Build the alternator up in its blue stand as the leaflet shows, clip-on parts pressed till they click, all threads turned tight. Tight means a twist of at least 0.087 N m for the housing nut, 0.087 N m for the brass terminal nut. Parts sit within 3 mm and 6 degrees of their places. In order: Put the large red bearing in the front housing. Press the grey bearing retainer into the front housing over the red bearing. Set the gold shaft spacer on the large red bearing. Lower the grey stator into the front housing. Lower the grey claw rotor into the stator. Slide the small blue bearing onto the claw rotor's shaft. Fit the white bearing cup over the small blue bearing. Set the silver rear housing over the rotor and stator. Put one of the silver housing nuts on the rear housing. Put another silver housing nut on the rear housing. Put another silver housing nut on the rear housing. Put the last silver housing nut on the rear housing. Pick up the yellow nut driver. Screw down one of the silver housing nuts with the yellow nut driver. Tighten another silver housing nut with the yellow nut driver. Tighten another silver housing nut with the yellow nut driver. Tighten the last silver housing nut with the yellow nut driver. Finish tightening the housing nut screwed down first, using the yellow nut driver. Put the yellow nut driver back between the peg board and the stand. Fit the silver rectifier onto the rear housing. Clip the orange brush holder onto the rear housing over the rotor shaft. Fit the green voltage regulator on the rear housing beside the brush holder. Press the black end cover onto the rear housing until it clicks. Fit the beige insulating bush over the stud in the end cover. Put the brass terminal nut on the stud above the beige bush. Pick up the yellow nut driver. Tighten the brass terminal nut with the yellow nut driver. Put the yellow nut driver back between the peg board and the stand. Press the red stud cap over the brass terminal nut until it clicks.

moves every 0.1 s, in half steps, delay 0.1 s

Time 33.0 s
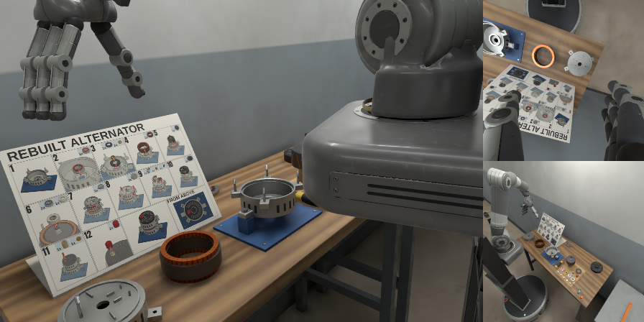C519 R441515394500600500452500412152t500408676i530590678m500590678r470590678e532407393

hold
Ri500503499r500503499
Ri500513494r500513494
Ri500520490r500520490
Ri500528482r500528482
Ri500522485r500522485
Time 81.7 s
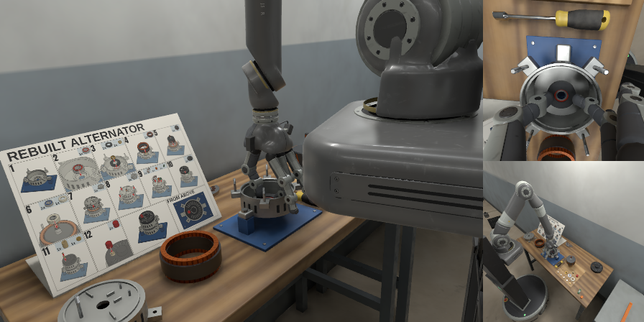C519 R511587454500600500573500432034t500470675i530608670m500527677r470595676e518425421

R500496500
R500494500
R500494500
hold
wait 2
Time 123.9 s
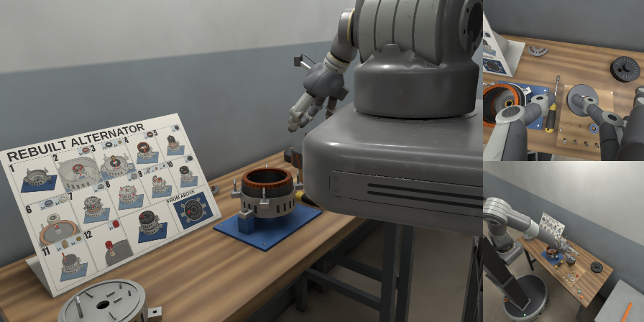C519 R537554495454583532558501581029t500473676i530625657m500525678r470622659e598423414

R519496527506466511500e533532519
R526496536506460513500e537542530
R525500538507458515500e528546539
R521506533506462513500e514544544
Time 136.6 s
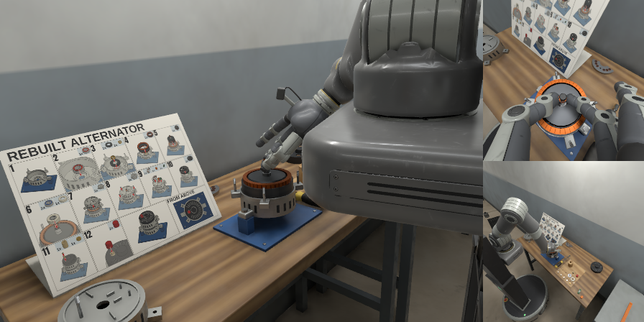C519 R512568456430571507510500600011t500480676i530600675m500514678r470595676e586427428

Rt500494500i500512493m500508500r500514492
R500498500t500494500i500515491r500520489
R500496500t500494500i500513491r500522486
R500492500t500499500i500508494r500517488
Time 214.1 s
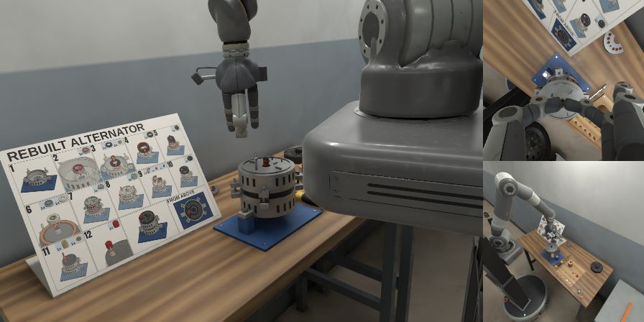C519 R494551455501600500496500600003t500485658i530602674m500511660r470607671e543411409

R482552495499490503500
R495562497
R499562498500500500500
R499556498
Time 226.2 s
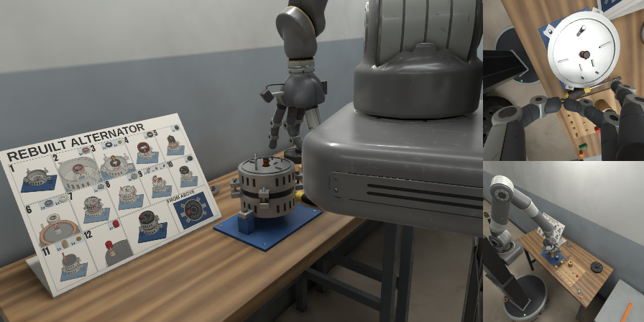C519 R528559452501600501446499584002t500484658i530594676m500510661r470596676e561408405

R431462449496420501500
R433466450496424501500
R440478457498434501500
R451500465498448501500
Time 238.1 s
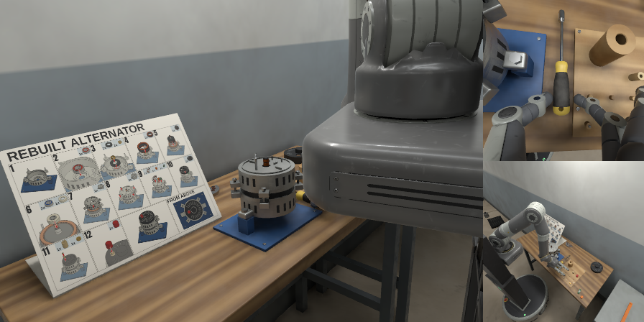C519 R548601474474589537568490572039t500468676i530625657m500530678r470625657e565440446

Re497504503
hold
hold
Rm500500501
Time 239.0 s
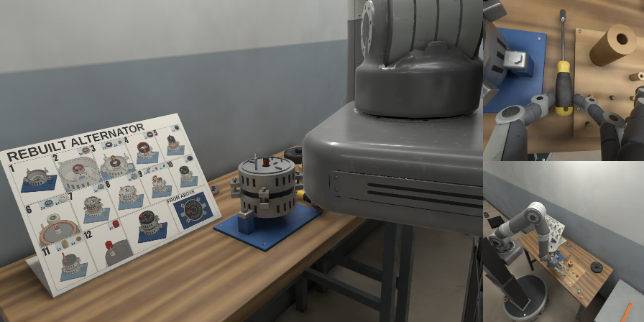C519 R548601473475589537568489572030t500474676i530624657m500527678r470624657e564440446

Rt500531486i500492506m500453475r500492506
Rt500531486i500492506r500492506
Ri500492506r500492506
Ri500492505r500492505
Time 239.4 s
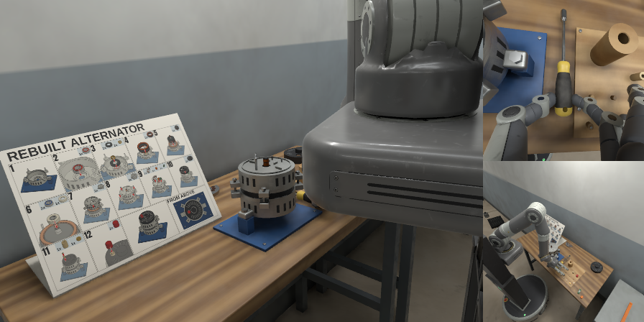C519 R548601473475589537568490572025t500475675i530615665m500524676r470615664e565441447

Ri500492505r500492505
Ri500492505r500492505
Ri500492505r500492505
Ri500492505r500492504e480502502
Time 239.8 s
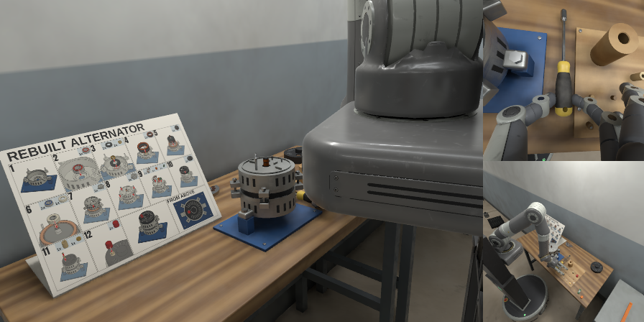C519 R548601473474589537568490572025t500475675i530606671m500524676r470606671e565441447

Re458502505
Re449504506
Ri500499500r500495502e447506505
Re446508503
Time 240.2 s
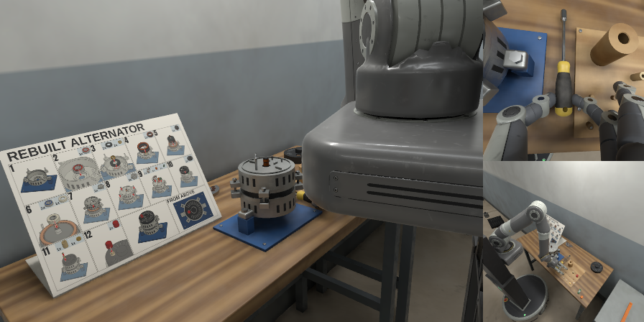C519 R548601473474589537568490572025t500475675i530598676m500524676r470599674e555441448

Re444508503
Ri500498500e444510503
Re444512501
Re444516501
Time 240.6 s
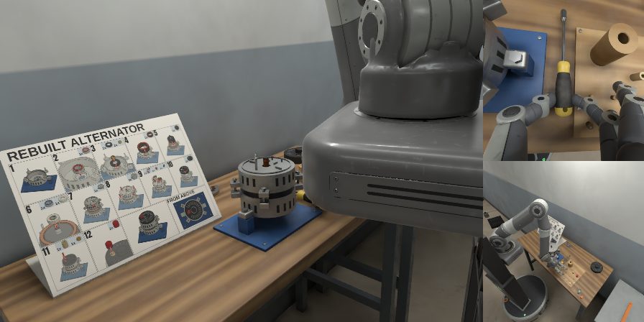C519 R548601473475589537568490572025t500475675i530597675m500524676r470597675e546443448

Re441518500
Re441520498
Re441522498
Re440524496
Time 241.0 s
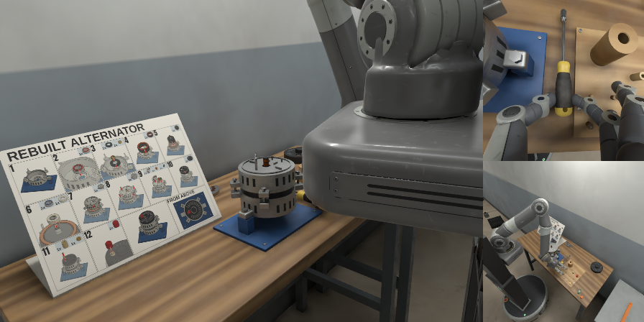C519 R548601473475589537568490572025t500475675i530595676m500524676r470597675e530447447

Re439528495
Re439530493
Re441534492
Re440536490
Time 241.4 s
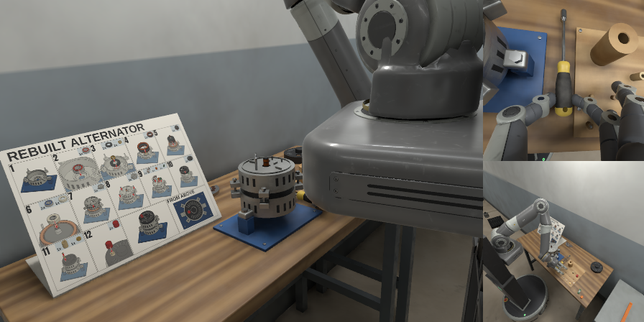C519 R548601473475589537568490572025t500475675i530595676m500524676r470597675e519452446

Re439540488
Re441544488
Re441546486
Re442550483
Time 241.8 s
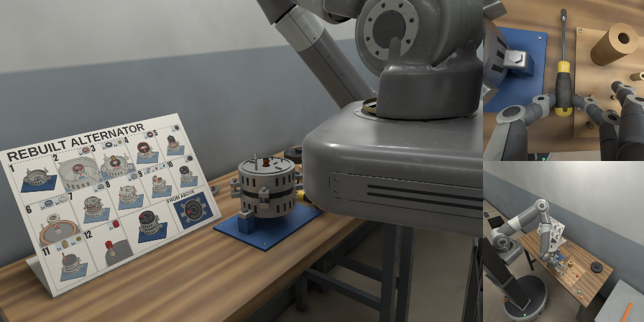C519 R548601473475589537568490572025t500475675i530595676m500524676r470597675e503463442

Re446554482
Re447556479
R500500500e458546482
R500498500e478522490
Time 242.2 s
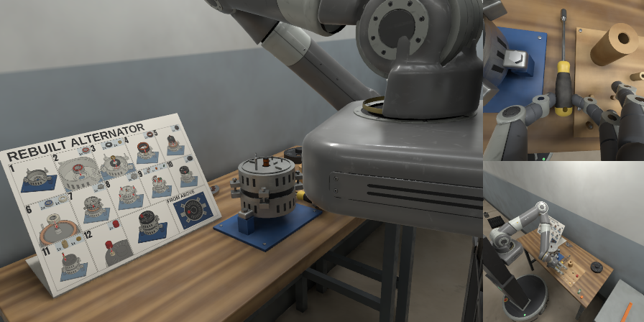C519 R548601473475589537568489572025t500475675i530595676m500524676r470597675e494472439

R500492500500500500500e494498496
R501482502499500498500t500529486i500499501m500457478
R499470504494500494500t500524490i500496502m500464484r500496502
R497454509487500487500t500519493i500492503m500472489r500493503
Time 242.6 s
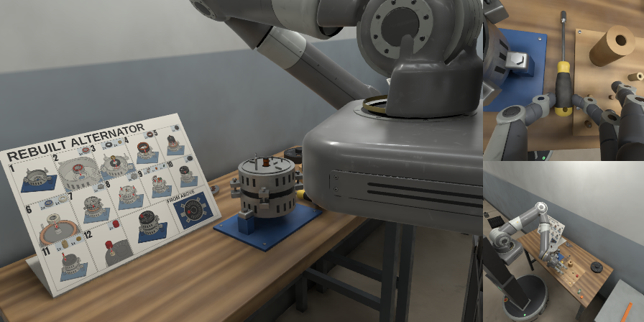C519 R548599473476590537568489572025t500475675i530595676m500524676r470595676e491473436

R494442515481500479500t500517494i500495502m500475491r500495502
R494434519477500474500t500520492i500499500m500469488r500499500e475430428
R494430521474500471500t500524490i500503499m500463484r500503499e480440431
R494432521474500471500t500528488i500504499m500459480r500504498
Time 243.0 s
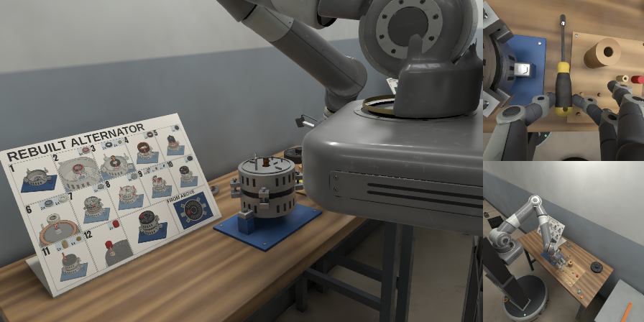C519 R547588476489596524567490574026t500475675i530589678m500524677r470589678e486460424

R492436521476500470500t500531485m500454475
R487438519472498467500i500502499r500502499
R487438517470498466500
R486442515470500466500
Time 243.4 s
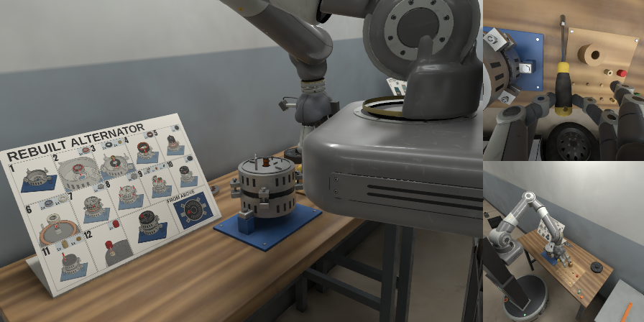C519 R545571480515599501564490576025t500475675i530593677m500524677r470593676e478459411

R485450513470500466500e473552496
R485456513470500466500
R485460513470500466500
R485468511470500466500
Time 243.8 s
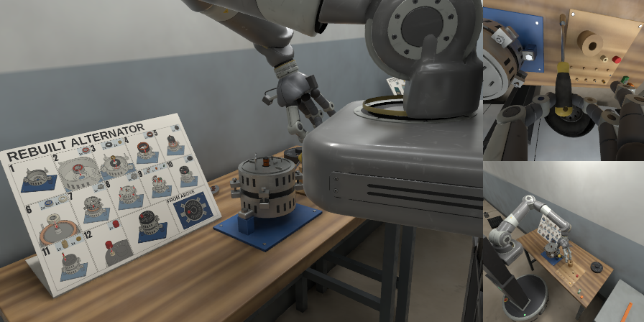C519 R543561482537591483561490578025t500475675i530594676m500524677r470594676e474467411

R482478508468500466500
R479486507468500466500
R478492505470500466500
R482498504471500468500
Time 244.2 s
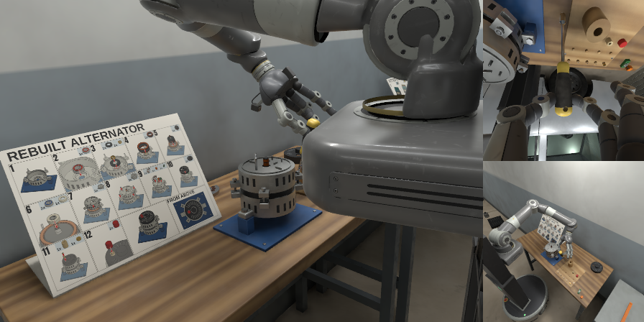C519 R539555483559573464559492580025t500475675i530594676m500524677r470594676e474477417

R484502501472500471500
R488504502481502479500
R494506500487502487500
R497504499492500494500
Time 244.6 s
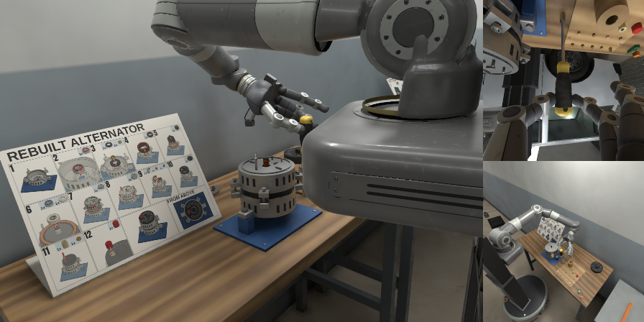C519 R536554484572551453557494582025t500475675i530594676m500524677r470594676e476487423

hold
hold
hold
R500502500e497510497
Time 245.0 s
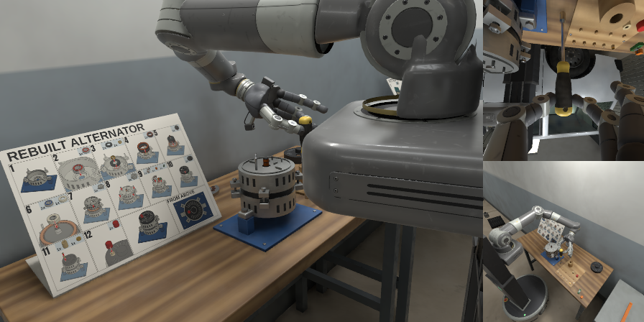C519 R536555484573547451557496582025t500475675i530594676m500524677r470594676e477489425

R500506500503500501500e496508495
R499510498
R500508500503500501500
R500506500
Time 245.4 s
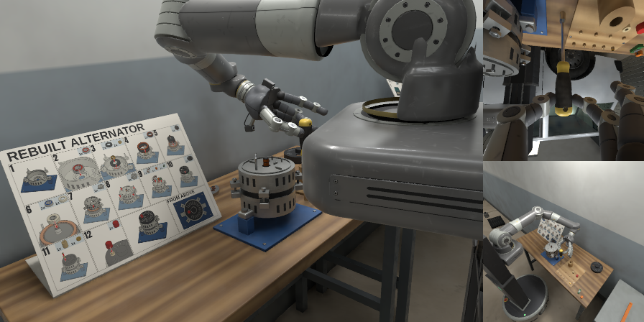C519 R536556484573548452557495582025t500475675i530594676m500524677r470594676e476490424

R500504500
R500502500
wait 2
Rt500516494m500475490
Rt500499500m500499500
Rt500498500m500501500
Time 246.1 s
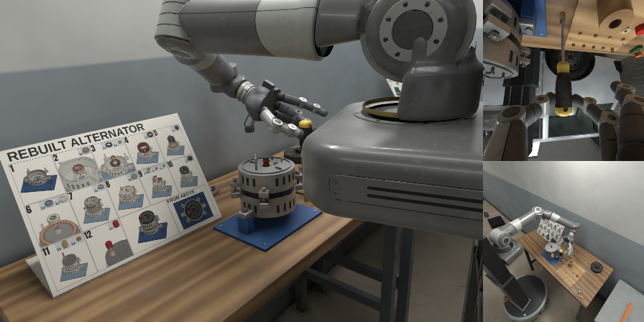C519 R536557484573549452557495582026t500475675i530594676m500524677r470594676e476491424

Rt500498500m500502500
Rt500497500m500503500
Rt500492500i500509496m500508500r500509496
Rt500490500i500519489m500509500r500519490
Rt500492501i500520489r500520489
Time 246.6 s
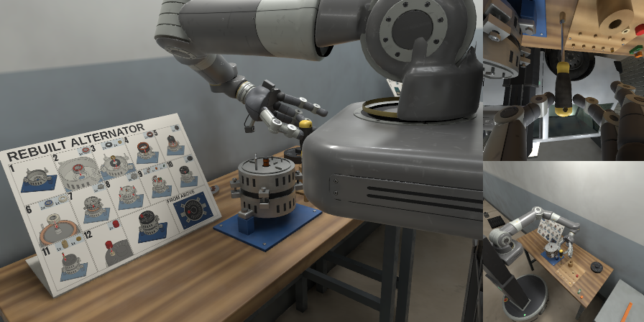C519 R536557484573549452557495582038t500469675i530598675m500530678r470598675e476491424

Ri500519488r500518488
Ri500514490r500513490
Ri500508493r500510492
Ri500504496
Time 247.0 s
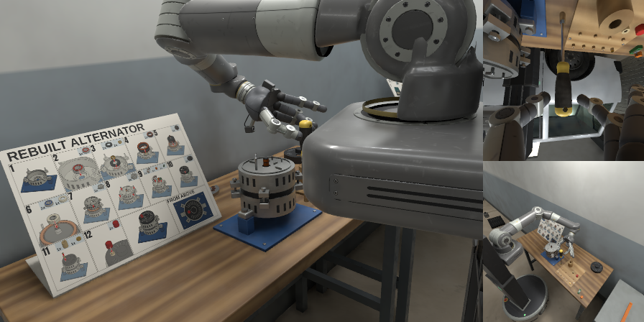C519 R536557484573549452557495582049t500463676i530620661m500536678r470618662e476491424

Ri500504497
R502500499503502503500i500503497
R502500499506502506500i500505496
R501498497510502511500i500502498
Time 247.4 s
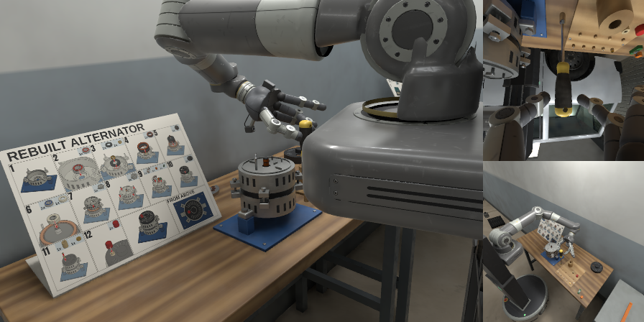C519 R536557484572551452558494581050t500463676i530623659m500536678r470624657e476489424

R501496497514502517500
R504494499515502520500
R504496499518504524500r500500499
R504496499521504525500
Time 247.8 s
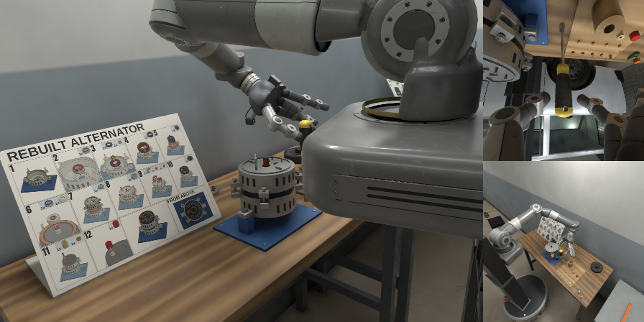C519 R536557483563565457560494579050t500463676i530624657m500536678r470624657e475481420

R503496497521504527500r500501499e494458475
R503496495521504527500
R505496496521504525500
R505496496521504525500
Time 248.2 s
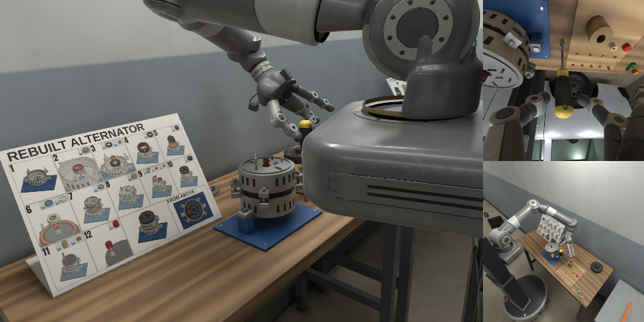C519 R537557483549580465564494577050t500463676i530624657m500536678r470625656e475474417

R505498496521504525500
R505498496521504525500
R506498498521504525500
R505498496521504525500
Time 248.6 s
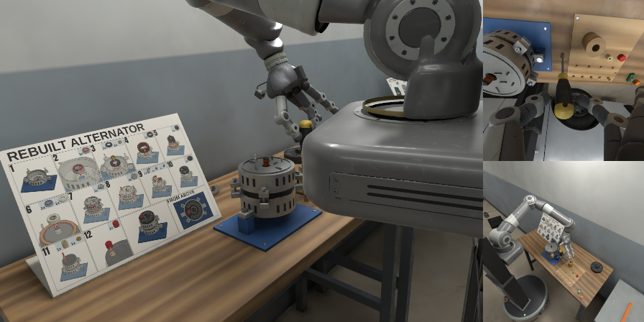C519 R537557483531592477567496574050t500463676i530624657m500536678r470625657e476463413

R505498496521504525500e513458487
R505498496519504525500
R505498496518504522500
R505500496514502517500
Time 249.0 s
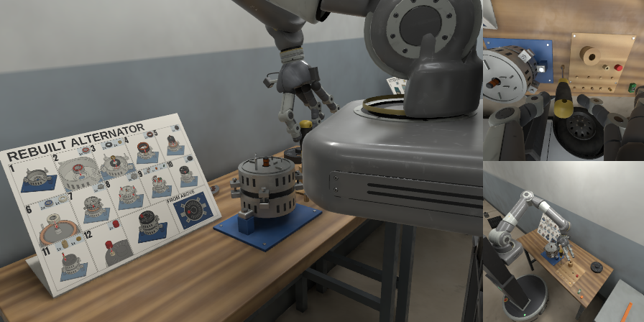C519 R538557482511599491570498571050t500463676i530624657m500536678r470625657e480453411

R501500497511502513500
R499500498507502508500
R502500499504500505500
hold
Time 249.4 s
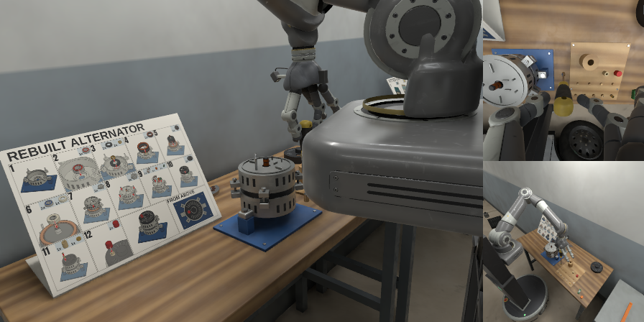C519 R538557482501600499571500570050t500463676i530624657m500536678r470625657e483448410

hold
hold
Rt500508500m500492500
R500498500t500512500m500489500
Rt500512500m500489500
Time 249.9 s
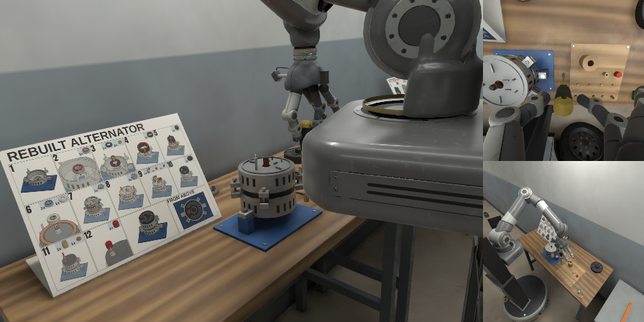C519 R538557482500600500571500570048t500464676i530624657m500535678r470625657e484447410

Rt500507500m500489500
Rt500508498i500498502m500488497r500497502
Rt500519492i500493506m500472488r500494505
Rt500531485m500457476r500493506
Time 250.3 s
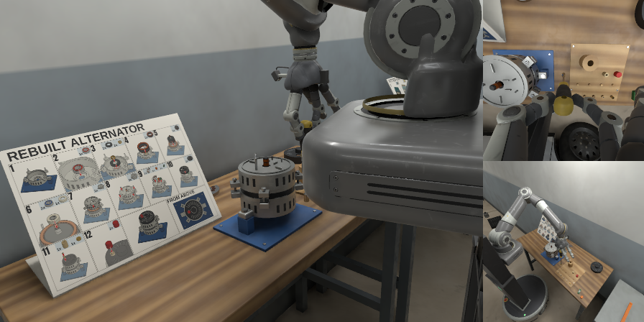C519 R538556482500600500571500570027t500473676i530624658m500524678r470623658e484447410

Rt500532485i500492506m500455475r500492506
Rt500533485i500492506m500454474r500492506
Rt500532485i500492506r500492506
Ri500492505r500492505
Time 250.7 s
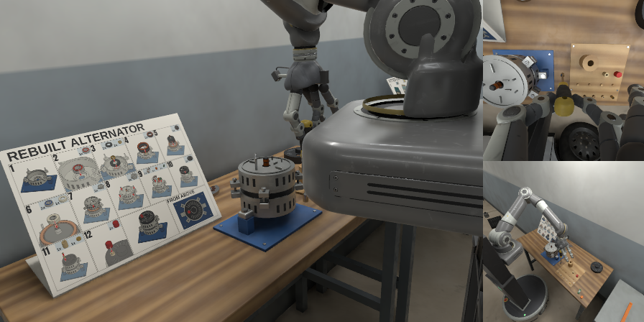C519 R538557482500600500571500570025t500476675i530615664m500523677r470615665e484447410

Ri500492505m500453473r500492505
R499498498i500492505r500492505
R500490500i500492505r500492505
R500478500i500492504r500492505e497484499
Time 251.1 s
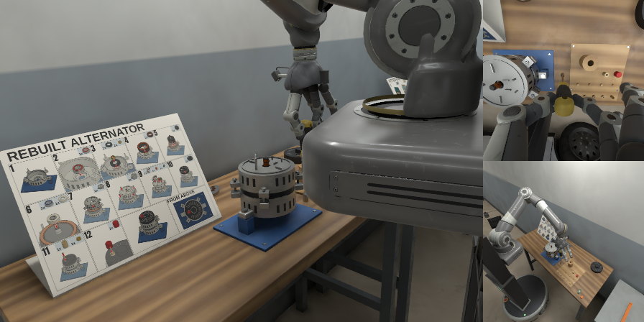C519 R538557482500600500571500570025t500476675i530606671m500524677r470606671e484447410

R500466500e496468499
R500456500e499456498
R500450500i500496502e503454495
R500454500e501458496
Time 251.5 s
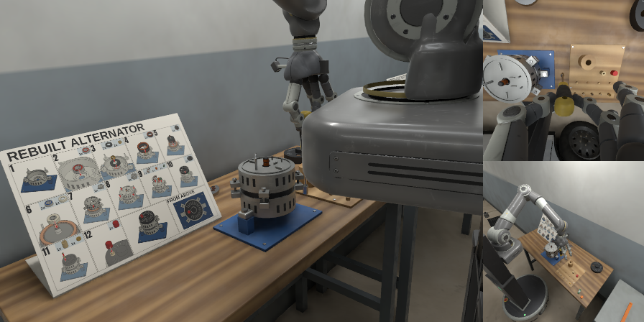C519 R538549482500600500571500570025t500476675i530598675m500524677r470598675e484440410

R499460498e499460498
R500462500e500460500
R500462500e500462500
R500464500e498464501
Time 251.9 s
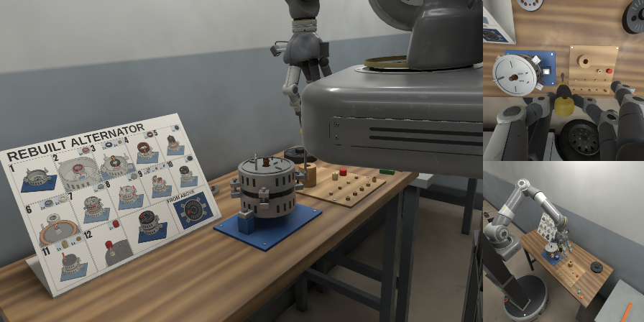C519 R538538482500600500571500570025t500476675i530595677m500524677r470598675e484429409

R500462500e498462501
R500460500e500458500
R500458500e500458500
R500460500e500460500
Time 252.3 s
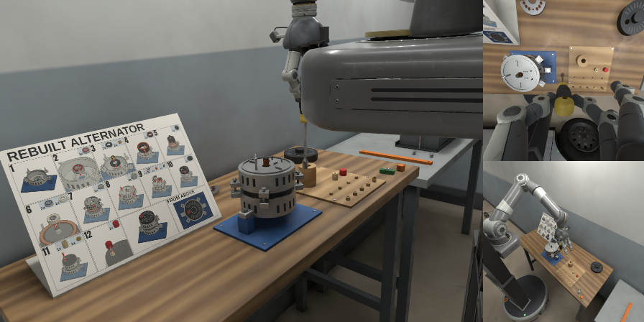C519 R538531482500600500571500570025t500476675i530595677m500524677r470598675e484423409

R500470500e499466503
R500484500e497478505
hold
hold
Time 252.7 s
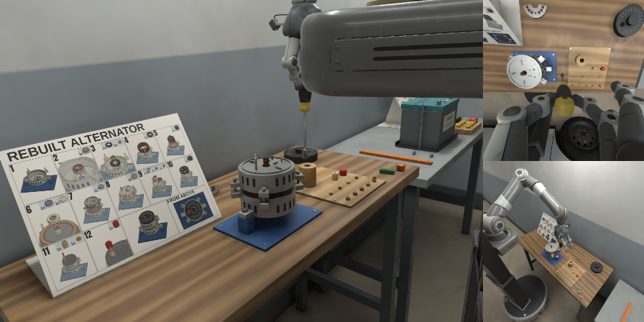C519 R538524482500600500571500570025t500476675i530595677m500524677r470598675e484415410

hold
hold
hold
R500494500
